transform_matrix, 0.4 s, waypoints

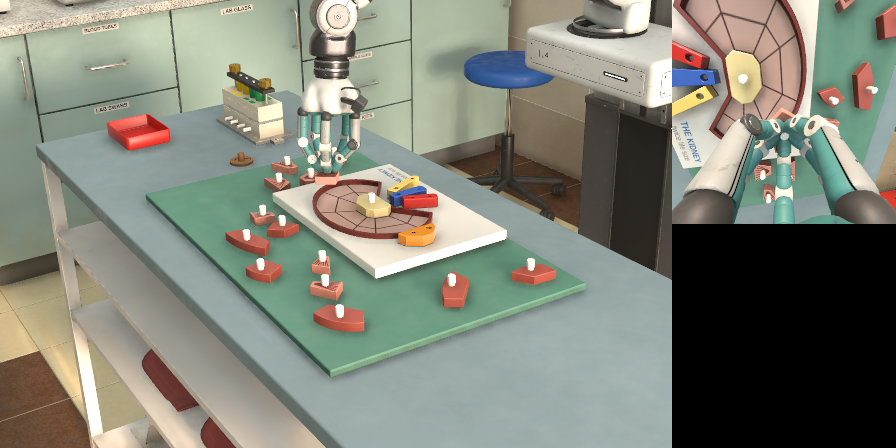R 628 -70 949, 15 9 -99, 56 -83 1, 8, tips 0 -12 146, 12 -4 146, 7 10 146, -7 10 146, -11 -4 146. Base. Camera 1436 1347 1586, -45 -79 -42, -86 52 -4
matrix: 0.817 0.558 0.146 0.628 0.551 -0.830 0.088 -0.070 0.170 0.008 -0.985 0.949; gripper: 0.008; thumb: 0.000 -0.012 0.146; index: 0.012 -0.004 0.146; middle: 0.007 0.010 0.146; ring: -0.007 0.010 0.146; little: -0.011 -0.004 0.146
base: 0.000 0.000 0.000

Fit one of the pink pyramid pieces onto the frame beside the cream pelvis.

matrix: 0.754 0.643 0.131 0.610 0.634 -0.766 0.111 -0.046 0.172 -0.001 -0.985 0.935; gripper: 0.000; thumb: 0.000 -0.009 0.144; index: 0.005 -0.002 0.142; middle: 0.003 0.004 0.142; ring: -0.003 0.004 0.142; little: -0.005 -0.001 0.142
